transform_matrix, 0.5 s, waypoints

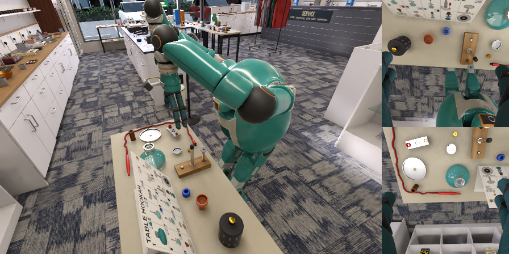R 401 -182 555, 0 0 -100, 0 100 0, 126, tips 0 -75 146, 12 74 147, -12 74 147. L 464 171 493, -1 0 -100, 0 -100 0, 126, tips 0 75 145, 12 -74 147, -12 -74 147. Base. Camera 615 698 818, -30 -76 -58, -92 40 -4
right matrix: -1.000 0.000 0.003 0.401 0.000 1.000 -0.003 -0.182 -0.003 -0.003 -1.000 0.555; gripper: 0.126; thumb: 0.000 -0.075 0.146; index: 0.012 0.074 0.147; middle: -0.012 0.074 0.147
left matrix: 1.000 0.001 -0.006 0.464 0.001 -1.000 -0.002 0.171 -0.006 0.002 -1.000 0.493; gripper: 0.126; thumb: 0.000 0.075 0.145; index: 0.012 -0.074 0.147; middle: -0.012 -0.074 0.147
base: 0.000 0.000 0.000

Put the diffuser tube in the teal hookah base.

right matrix: -1.000 0.000 0.019 0.389 0.000 1.000 0.000 -0.163 -0.019 0.000 -1.000 0.519; gripper: 0.109; thumb: 0.000 -0.063 0.146; index: 0.012 0.061 0.147; middle: -0.012 0.061 0.147
left matrix: 1.000 0.001 0.000 0.463 0.001 -1.000 0.000 0.171 0.000 0.000 -1.000 0.493
